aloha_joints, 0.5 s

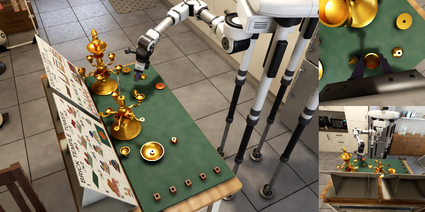R joints 67 94 -99 120 -105 73 64, 714 -60 95, 26 -3 -96, -13 -99 0, 40. Torso joints 671. Base. Camera 577 1128 1058, 1 -71 -71, -100 -1 -1
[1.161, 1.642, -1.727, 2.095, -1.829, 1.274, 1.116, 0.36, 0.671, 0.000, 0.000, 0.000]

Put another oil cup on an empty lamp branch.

[1.143, 1.759, -1.524, 2.303, -1.650, 1.382, 1.213, 0.01, 0.671, 0.000, 0.000, 0.000]
